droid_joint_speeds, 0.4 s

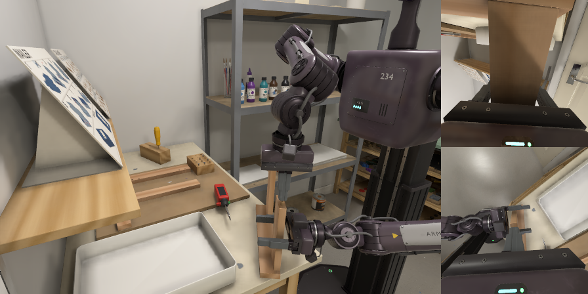R joints 114 -15 -119 61 -70 37 107, 521 102 250, -1 0 -100, 87 -50 -1, 0. L joints 22 41 -76 95 42 1 43, 552 67 130, 88 -47 3, 47 88 -1, 80. Torso joints 784. Base. Camera 861 525 574, -36 -86 -36, -92 39 -1

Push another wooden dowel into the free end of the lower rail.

[0.03, 0.00, 0.01, -0.02, -0.03, 0.04, -0.03, 1.00, -0.27, 0.32, -0.15, 0.38, 0.31, 0.11, -0.14, 0.27, 0.003, 0.000, 0.000, 0.000]
